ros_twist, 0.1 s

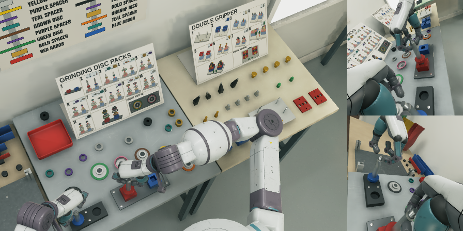R 561 51 129, -2 7 -100, 65 76 4, 3, tips 24 42 133, 26 76 135, 9 56 78. L 550 274 136, -6 -3 -100, -50 87 1, 17, tips 24 -32 133, 26 -84 135, 9 -54 93. Base. Camera 86 334 1676, 36 -33 -87, -50 -86 11

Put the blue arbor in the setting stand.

right_twist: {linear: {x: 0.000, y: 0.000, z: -0.023}, angular: {x: 0.00, y: 0.00, z: 0.00}}
right_gripper: {position: 0.000}
right_thumb: {thumb_x: 0.000, thumb_y: 0.000, thumb_z: 0.000}
right_index: {index_x: 0.000, index_y: 0.000, index_z: 0.000}
right_middle: {middle_x: 0.000, middle_y: 0.000, middle_z: 0.000}
left_twist: {linear: {x: 0.002, y: 0.001, z: -0.021}, angular: {x: 0.00, y: 0.00, z: 0.00}}
left_gripper: {position: 0.017}
left_thumb: {thumb_x: 0.000, thumb_y: 0.000, thumb_z: 0.000}
left_index: {index_x: 0.000, index_y: 0.000, index_z: 0.000}
left_middle: {middle_x: 0.000, middle_y: 0.000, middle_z: 0.000}
cmd_vel: {linear: {x: 0.000, y: 0.000}, angular: {z: 0.00}}
